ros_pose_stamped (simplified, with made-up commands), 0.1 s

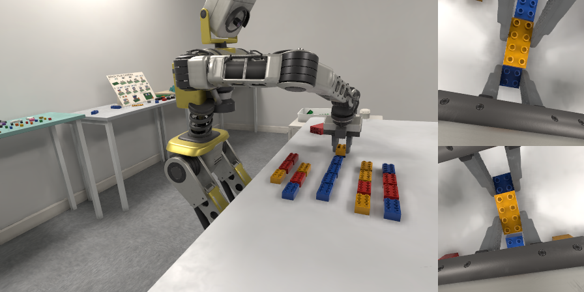R 442 98 38, 1 34 -94, 100 -4 0, 31. L 444 158 19, -2 -47 -88, -100 5 0, 31. Base. Camera 476 -887 373, -45 84 -31, 89 45 -7
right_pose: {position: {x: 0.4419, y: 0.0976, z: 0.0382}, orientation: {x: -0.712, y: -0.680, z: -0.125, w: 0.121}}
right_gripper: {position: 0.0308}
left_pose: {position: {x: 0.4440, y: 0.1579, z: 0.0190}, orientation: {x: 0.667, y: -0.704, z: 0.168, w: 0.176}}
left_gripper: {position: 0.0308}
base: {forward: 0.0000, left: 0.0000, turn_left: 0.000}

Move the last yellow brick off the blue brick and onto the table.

right_pose: {position: {x: 0.4415, y: 0.0975, z: 0.0391}, orientation: {x: -0.709, y: -0.683, z: -0.140, w: 0.109}}
right_gripper: {position: 0.0000}
left_pose: {position: {x: 0.4436, y: 0.1578, z: 0.0189}, orientation: {x: 0.666, y: -0.705, z: 0.168, w: 0.176}}
left_gripper: {position: 0.0002}
